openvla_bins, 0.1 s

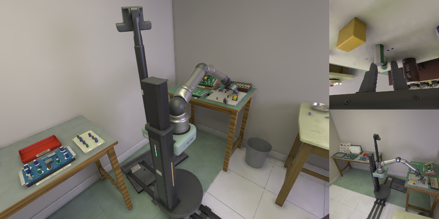R 704 -170 1441, 74 50 45, -22 -44 87, 23. Base. Camera 607, -8 -88 -47

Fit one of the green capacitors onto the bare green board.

128 128 128 128 128 128 53 128 128 128
